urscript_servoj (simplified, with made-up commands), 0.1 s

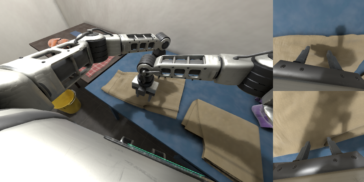R joints 84 0 -103 89 -96 77 95, 362 76 829, 0 0 -100, -8 -100 0, 56. L joints 78 12 -89 60 81 -83 -136, 543 62 830, 0 0 -100, -8 -100 0, 57. Torso joints 386. Base. Head 20 55. Camera 108 25 1248, 54 20 -82, 34 -94 0
right: servoj([1.4637, 0.0018, -1.7938, 1.5600, -1.6758, 1.3523, 1.6666])
right: rq_move(126)
left: servoj([1.3621, 0.2037, -1.5580, 1.0421, 1.4068, -1.4436, -2.3781])
left: rq_move(123)
set_torso([0.386])
set_base([0.000, 0.000, 0.0000])
set_head([0.3493, 0.9585])

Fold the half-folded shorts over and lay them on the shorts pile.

right: servoj([1.4213, -0.0042, -1.8240, 1.5343, -1.7112, 1.3132, 1.6689])
left: servoj([1.3222, 0.1840, -1.5668, 1.0075, 1.3829, -1.4040, -2.3969])
